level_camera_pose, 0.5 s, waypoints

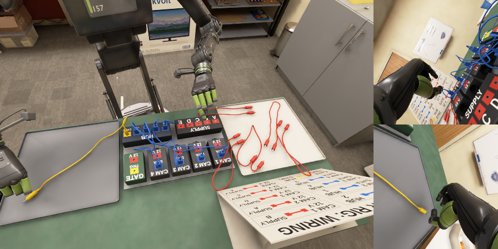R -452 547 139, -21 94 -26, 76 -1 -66, 13, tips 18 27 107, 17 67 108, 7 43 74, -10 40 66, -21 39 59. L 85 466 360, 29 65 -71, 32 63 71, 12, tips 15 -27 124, 15 -66 125, 6 -43 74, -10 -41 66, -21 -39 59. Base. Camera 625, 4 82 56, 100 -5 0
R387637285479594474576499434013t500500500i500500500m500500500r500500500l500500500 L521617340529565429532563571012t500500500i500500500m500500500r500500500l500500500 B500500500

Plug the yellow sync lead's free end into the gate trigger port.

R381638281474591467579500439013i500500501 L521617340529565429532563571013r500500499l501501499
